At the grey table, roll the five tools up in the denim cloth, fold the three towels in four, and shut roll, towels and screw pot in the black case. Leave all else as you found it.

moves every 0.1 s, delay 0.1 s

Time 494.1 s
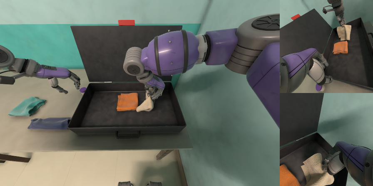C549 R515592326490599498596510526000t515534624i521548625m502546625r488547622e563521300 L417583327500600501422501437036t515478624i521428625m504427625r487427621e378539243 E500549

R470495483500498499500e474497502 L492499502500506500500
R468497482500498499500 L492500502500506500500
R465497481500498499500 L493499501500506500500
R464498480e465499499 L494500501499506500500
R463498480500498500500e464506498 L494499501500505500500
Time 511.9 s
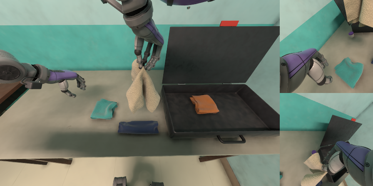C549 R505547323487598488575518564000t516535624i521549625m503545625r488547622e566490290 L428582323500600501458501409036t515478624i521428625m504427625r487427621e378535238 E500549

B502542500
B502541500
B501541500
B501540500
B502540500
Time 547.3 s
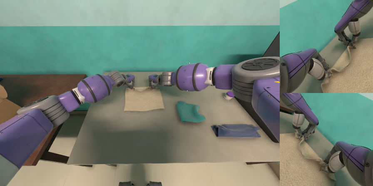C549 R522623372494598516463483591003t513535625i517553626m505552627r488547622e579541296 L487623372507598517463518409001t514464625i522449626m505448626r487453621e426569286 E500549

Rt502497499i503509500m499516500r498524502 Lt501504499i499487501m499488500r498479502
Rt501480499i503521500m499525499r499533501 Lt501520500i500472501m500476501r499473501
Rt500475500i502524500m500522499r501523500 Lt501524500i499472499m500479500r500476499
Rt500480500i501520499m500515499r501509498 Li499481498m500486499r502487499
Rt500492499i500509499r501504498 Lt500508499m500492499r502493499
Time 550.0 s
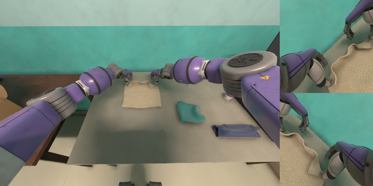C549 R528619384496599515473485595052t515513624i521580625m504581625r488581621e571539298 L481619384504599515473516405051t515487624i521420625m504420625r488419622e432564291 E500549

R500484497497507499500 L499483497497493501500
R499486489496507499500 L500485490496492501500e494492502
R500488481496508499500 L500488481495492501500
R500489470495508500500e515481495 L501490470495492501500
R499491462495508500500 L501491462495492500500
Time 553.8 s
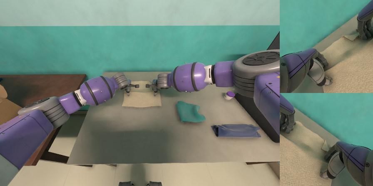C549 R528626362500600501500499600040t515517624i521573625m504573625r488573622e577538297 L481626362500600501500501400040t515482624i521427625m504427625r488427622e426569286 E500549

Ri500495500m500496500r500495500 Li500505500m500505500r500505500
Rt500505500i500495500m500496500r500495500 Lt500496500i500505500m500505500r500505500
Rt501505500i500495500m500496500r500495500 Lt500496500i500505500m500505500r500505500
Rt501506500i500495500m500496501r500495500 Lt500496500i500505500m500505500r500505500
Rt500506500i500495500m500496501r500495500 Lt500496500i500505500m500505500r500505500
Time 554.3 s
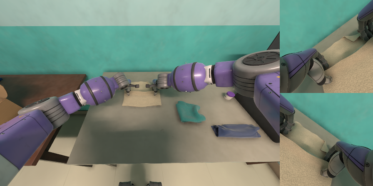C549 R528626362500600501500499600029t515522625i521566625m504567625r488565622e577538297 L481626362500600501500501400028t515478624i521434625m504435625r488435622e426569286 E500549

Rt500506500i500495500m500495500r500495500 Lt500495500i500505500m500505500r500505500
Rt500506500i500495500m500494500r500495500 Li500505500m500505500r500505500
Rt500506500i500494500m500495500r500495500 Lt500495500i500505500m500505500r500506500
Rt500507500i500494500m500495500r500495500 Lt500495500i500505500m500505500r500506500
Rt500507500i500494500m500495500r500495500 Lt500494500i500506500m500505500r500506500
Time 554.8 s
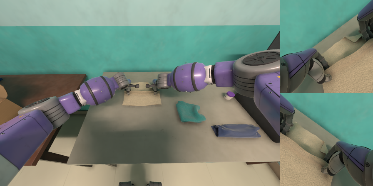C549 R528626362500600501500499600014t515530625i521558626m504559625r488558622e577538297 L481626362500600501500501400016t515473624i521441626m504443625r488443622e426569286 E500549

Rt500507500i500494500m500495500r500495500 Lt500495500i500506500m500505500r500506500
Rt500508499i500493499m500495500r500495500 Lt500494500i500506500m500505500r500506500
Rt500504499i500492498m500494500r500495500 Lt501494500i500506499m500505500
Ri500495498m500494499r500495500 Lt501493500i500506499m500505500
Rt500507498 Lt501490498i500506498m500503499
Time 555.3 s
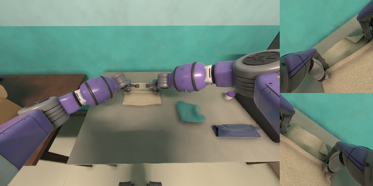C549 R528626362500600502500498600006t515532626i521553626m504553626r488550622e577538297 L481626362500600501500501400004t514468625i521448626m504449626r488452622e426569286 E500549

Rt501519495i499491497m501497498 Lt502478493i499512495m501507497
Rt503530489i499487494m501495496 Lt504468487i498518492m501510495
Rt504537485i498483492m501492495 Lt504467485i497519491m501511494
hold
Lt504468486i498519491
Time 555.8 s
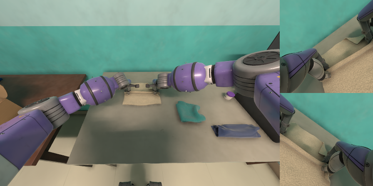C549 R528626362500600501500499600001t515534625i523550625m504550625r488547622e577538297 L481626362500600501500501400001t515466625i521450626m504450626r488453622e426569286 E500549

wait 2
R501500500 L499499500
R501496500 L499495500
R501492500 L500491501
R501489499 L500488500
R500487499e501489500 L499487500
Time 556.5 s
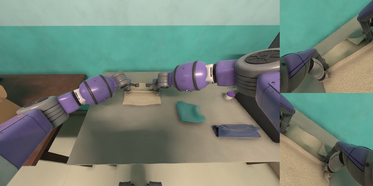C549 R528624362500600501500499600000t515535625i522551626m504550625r488547622e578536296 L481624362500600501500501400001t515466625i521450626m504450626r488453622e425569286 E500549

R500486500 L499487500
R500485500 L500485501501500500500
R500485499501500500500 L500484500
R500480500502500500500 L500480501502500500500
R500478501502500500500 L500478500502500500500
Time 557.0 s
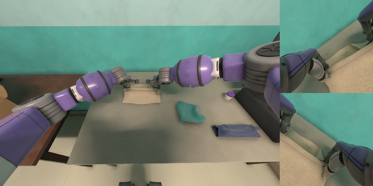C549 R528617362500600502500498600000t515535625i522551626m504550625r488547622e580531296 L481617362500600502500502400001t515466625i521450626m504450626r488453622e424566287 E500549

R500478501502500500500e505485498 L500478500502500500500e494490503
R500478500503500500500e504486498 L500478501503500500500
R500478500504500500500e505488497 L500478501504500500500
R501479501504500500500 L500479501504500500500
R501481502505500500500 L500481502505500500500
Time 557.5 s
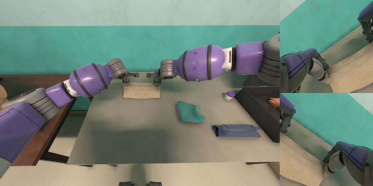C549 R528605362500600508500492600000t515535625i522551626m504550625r488547622e583524294 L481604363500600508500508400001t515466625i521450626m504450626r488453622e421562288 E500549

R500482503507500500500 L500482503507500500500
R500482504507500500500 L499482504507500500500
R500484504507500500500 L499483504507500500500
R500490503 L500490502
L500497501
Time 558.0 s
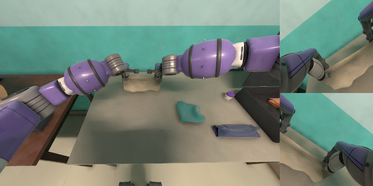C549 R528595364500598520500480598000t515535625i522551626m504550625r488547622e586522293 L481594365500598520500520402001t515466625i521449626m504450626r488453622e419560288 E500549

hold
hold
R500500500
hold
hold
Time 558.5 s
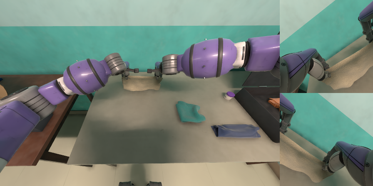C549 R528594365500598521500479598000t515535625i522551626m504550625r488547622e586522292 L481593365500598521500521402001t515466625i521449626m504450626r488453622e419560288 E500549

hold
hold
hold
hold
hold
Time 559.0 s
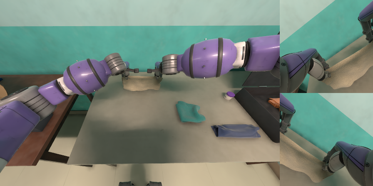C549 R528594365500598521500479598000t515535625i522551626m504550625r488547622e586522292 L481594365500598520500520402001t515466625i521449626m504450626r488453622e419560288 E500549

hold
hold
hold
hold
hold
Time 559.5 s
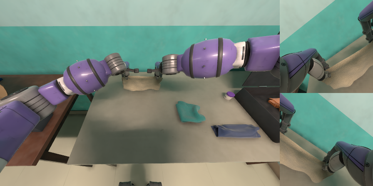C549 R528594365500598521500479598000t515535625i522551626m504550625r488547622e586522292 L481594365500598520500520402001t515466625i521449626m504450626r488453622e419560288 E500549

hold
hold
hold
hold
hold
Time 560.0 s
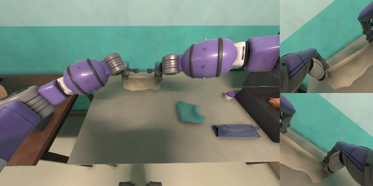C549 R528594365500598521500479598000t515535625i522551626m504550625r488547622e586522292 L481594365500598520500520402001t515466625i521449626m504450626r488453622e419560288 E500549

hold
hold
hold
hold
hold
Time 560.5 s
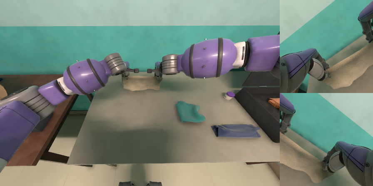C549 R528594365500598521500479598000t515535625i522551626m504550625r488547622e586522292 L481594365500598520500520402001t515466625i521449626m504450626r488453622e419560288 E500549

R500509496503500500500 L500509495503500500500
R500516491506500500500e504511499 L500516491506500500500
R500515487506500500500 L500516487506500500500
R500509486506500500500 L500509486506500500500
R500508482505500500500i497481491 L500507482505500500500
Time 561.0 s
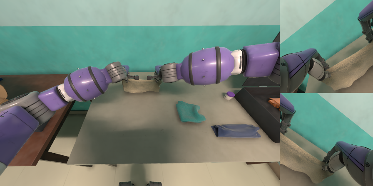C549 R528598362500596527500473596000t515535625i522551626m504550625r488547622e587525292 L481598362500596527500527404001t515466625i521449626m504450626r488453622e417564284 E500549

R500505480504500500500 L500506480504500500500e491505491
R500504479503500500500 L500504479503500500500
R500504478503500500500e507504496 L500503478503500500500
R500505478504500500500e505505497 L500504478504500500500
R500505480504500500500 L500505480504500500500
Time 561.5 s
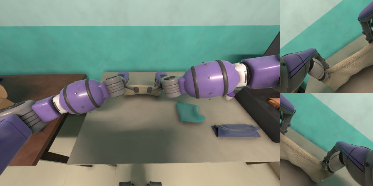C549 R528601351500594534500466594000t515536625i522551626m504550625r488547622e592529290 L481601351500594534500534406001t515465625i521449626m504450626r488453622e412567279 E500549

R500506481503500499500 L500506482
R500507483 L500508483502500500500
R500510484501500500500 L500510483
R501510484502500500500e501508499 L500510484501500501500
R501511484502500500500 L500511485502500500500
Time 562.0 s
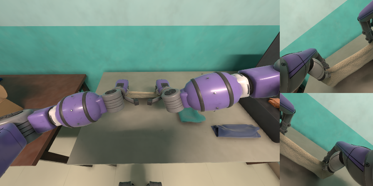C549 R528604341500592539500461592000t515536625i522551626m504550625r488547622e593534288 L481604341500592539500539408001t515465625i521449626m504450626r488453622e409572274 E500549

R500511486 L499511486502500500500
R500512486501500500500e502516497 L500512486e497504493
R500511487502500500500e504520494 L500512487501500500500
R500512488 L500511488
R500512489 L500511489
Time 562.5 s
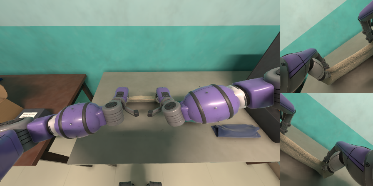C549 R528610333500591542500458591000t515536625i522551626m504550625r488547622e594541287 L481611334500591542500542409001t515465625i521449626m504450626r488453622e408575269 E500549

R499511490 L500512490
R500512490 L500513490
R500512491 L500512491
R500511492 L500510492
R500510493 L499510492
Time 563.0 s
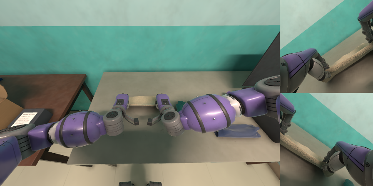C549 R528617328500591542500458591000t515536625i522551626m504550625r488547622e594547286 L481617328500591542500542409001t515465625i521449626m504450626r488453622e408578266 E500549

R500510493 L499509493
R500508493e502512494 L500509493
R501508493e504513493 L500508494
R501507494 L500507494
R500507495 L500507494e500501499
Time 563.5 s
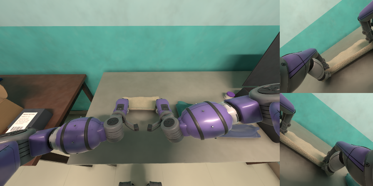C549 R528622324500591542500458591000t515536625i522551626m504550625r488547622e594553284 L481622324500591542500542409001t515465625i521449626m504450626r488453622e408580263 E500549

R500506495 L500506495
R500506496 L500506496
R500504497
hold
hold
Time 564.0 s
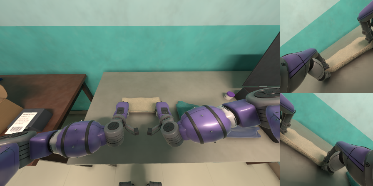C549 R528625322500591542500458591000t515536625i522551626m504550625r488547622e594555283 L481625322500591542500542409001t515465625i521449626m504450626r488453622e408581262 E500549

hold
R500499500t503529487i497484493m500494497r500502500 Lt503472488i498517492m500508495r500498500
Rt501515494i499497498m500503499r499508500 L500499500t502485494i499504497m500498497r499492500
R501498500t499498498i498511500m500512500r499517500 L500498500t501502499i500490500m500488500r500483500
R501498500t499491499i497515500m500512500r500514500 L500498500t501508500i500486500m501488500r500486500
R500497500t500489500i498516500m500513501r501508499 L500497500t501511501i500486500m501487500r501492499
